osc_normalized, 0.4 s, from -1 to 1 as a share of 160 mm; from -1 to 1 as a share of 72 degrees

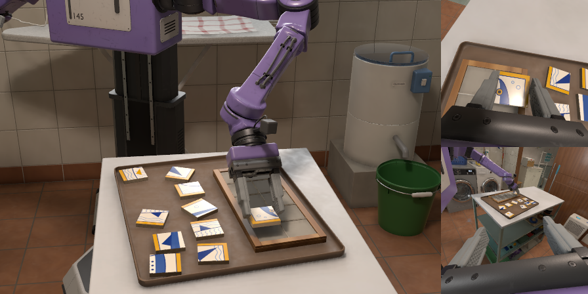R 322 -207 305, 22 95 -23, 93 -13 34, 94. L 532 603 63, 59 43 -69, 59 -81 0, 54. Camera 1464 895 643, -84 -34 -42, -38 93 1

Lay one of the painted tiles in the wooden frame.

[0.000, 0.000, 0.000, 0.000, 0.000, 0.000, -1.00, -0.001, 0.015, -0.002, 0.003, -0.002, 0.004, 0.06]
